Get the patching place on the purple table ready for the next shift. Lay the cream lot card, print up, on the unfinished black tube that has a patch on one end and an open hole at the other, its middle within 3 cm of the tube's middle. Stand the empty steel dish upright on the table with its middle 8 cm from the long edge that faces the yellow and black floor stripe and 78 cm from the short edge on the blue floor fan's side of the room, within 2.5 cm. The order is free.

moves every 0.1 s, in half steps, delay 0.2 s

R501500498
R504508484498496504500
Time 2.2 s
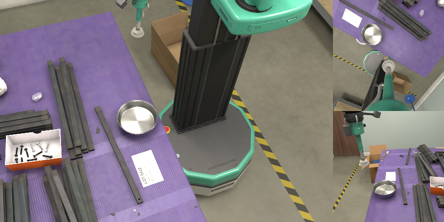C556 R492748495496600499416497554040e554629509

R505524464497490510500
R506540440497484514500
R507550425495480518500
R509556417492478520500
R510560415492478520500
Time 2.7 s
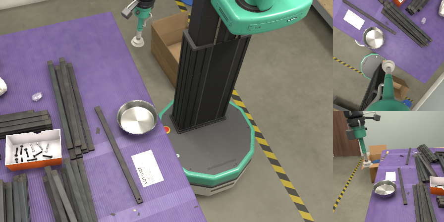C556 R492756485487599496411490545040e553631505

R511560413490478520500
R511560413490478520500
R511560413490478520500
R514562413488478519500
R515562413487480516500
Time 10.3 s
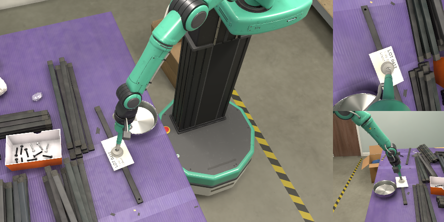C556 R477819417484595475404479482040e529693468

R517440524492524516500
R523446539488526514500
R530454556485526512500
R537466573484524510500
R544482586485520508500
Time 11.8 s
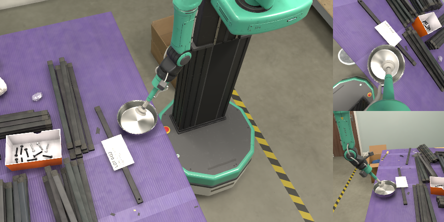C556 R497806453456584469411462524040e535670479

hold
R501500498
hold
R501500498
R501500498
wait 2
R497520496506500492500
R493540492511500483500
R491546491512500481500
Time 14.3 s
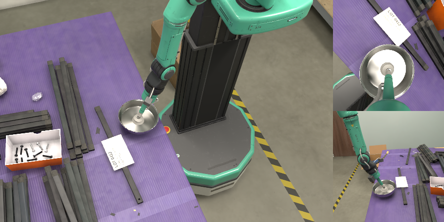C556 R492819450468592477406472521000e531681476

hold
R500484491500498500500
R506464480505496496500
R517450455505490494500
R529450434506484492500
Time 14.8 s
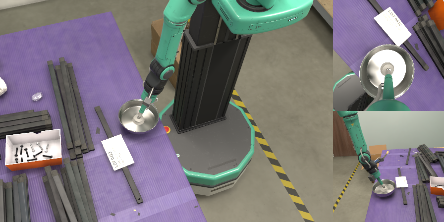C556 R493817448471593479405475519000e532678476

R542464414505478494500
R546480402502476496500
R553496397500476500500
R551504396498476504500
R549520406498478504500
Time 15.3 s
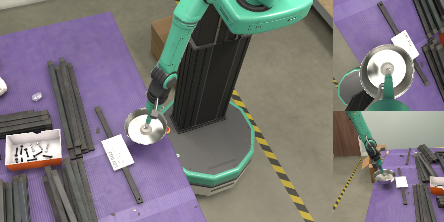C556 R503809428481596480402480500000e540673466

R542532418496482503500
R529540448497490501500
R513540471495494502500
R504532488
R500524496
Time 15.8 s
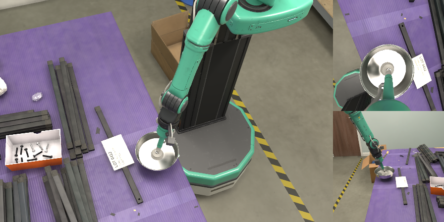C556 R512817411483596477403480486000e546683457

R497514496
R499510497
hold
hold
R499506497500500500530
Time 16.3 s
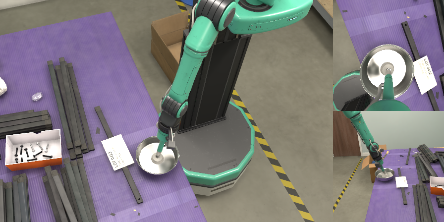C556 R512820410483596476403479486000e545686457

hold
hold
hold
R503498504
R505490507
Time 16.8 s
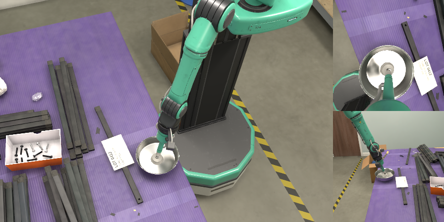C556 R512821410483596476403479486040e545686457

R506484510
R509478514
R511466514496500503500
R511450513490500506500
R513434518486500511500
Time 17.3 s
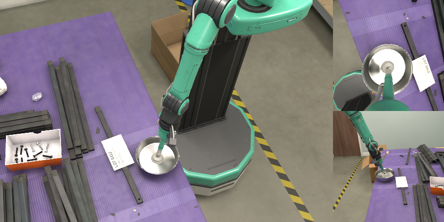C556 R513816412482595475403478487040e546680458

R515420523482500513500
R518418527481500515500
R519422528482500513500
R519434528485500512500
R515448523486500509500
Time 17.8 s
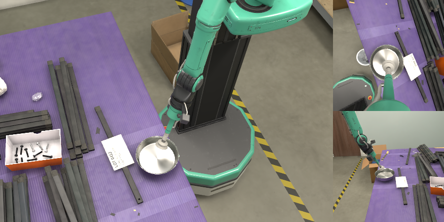C556 R518797418472588461406466491040e552662465

R511466517493500505500
R505484507
hold
R501502498500500500500
hold
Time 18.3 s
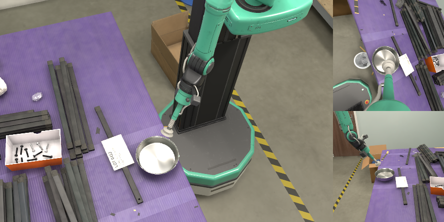C556 R520789421468584456408461493040e555656469

hold
R499498502
hold
hold
hold
hold
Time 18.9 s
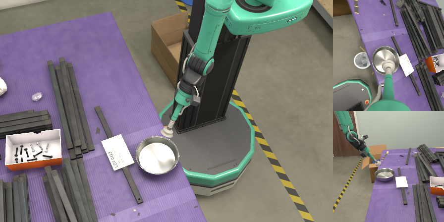C556 R520789421468584455408461493040e555656469

hold
hold
hold
hold
hold
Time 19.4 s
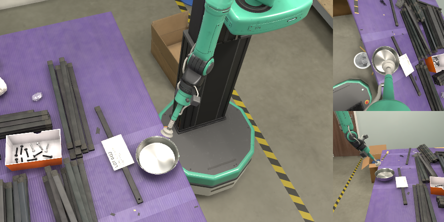C556 R520789421468584455408461493040e555656469

hold
hold
hold
hold
hold
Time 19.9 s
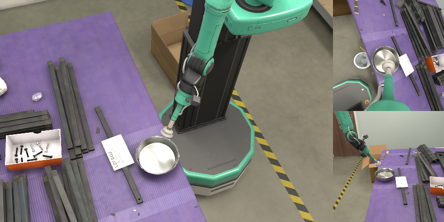C556 R520789421468584455408461493040e555656469

done
